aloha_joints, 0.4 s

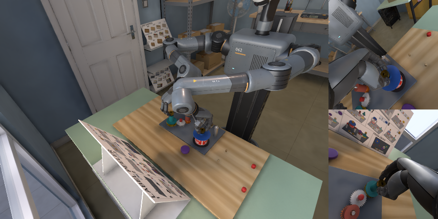R joints 63 68 -68 125 46 -84 93, 571 -171 106, -1 0 -100, 94 -34 -1, 18, tips 17 28 123, 25 64 125, 6 63 124, -14 43 56. L joints 94 17 -82 47 121 -115 -140, 572 23 110, 1 0 -100, 98 -22 1, 21, tips 17 -28 123, 25 -66 125, 6 -65 125, -14 -43 56. Torso joints 611. Base. Camera 1032 288 662, -52 -57 -64, -70 71 -6
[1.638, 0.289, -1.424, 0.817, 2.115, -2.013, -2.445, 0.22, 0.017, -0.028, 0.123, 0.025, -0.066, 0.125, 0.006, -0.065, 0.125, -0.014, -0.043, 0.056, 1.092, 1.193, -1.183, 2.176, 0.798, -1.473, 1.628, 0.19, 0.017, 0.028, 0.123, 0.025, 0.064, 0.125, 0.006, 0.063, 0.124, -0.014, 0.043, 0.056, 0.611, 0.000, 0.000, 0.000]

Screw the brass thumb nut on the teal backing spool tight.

[1.624, 0.475, -1.429, 0.964, 2.330, -1.759, -1.935, 0.31, 0.017, -0.024, 0.123, 0.025, -0.071, 0.125, 0.006, -0.069, 0.124, -0.013, -0.042, 0.057, 1.160, 1.086, -1.209, 2.116, 0.843, -1.708, 1.891, 0.21, 0.017, 0.027, 0.123, 0.025, 0.065, 0.125, 0.006, 0.064, 0.125, -0.013, 0.042, 0.056, 0.605, 0.000, 0.000, 0.000]
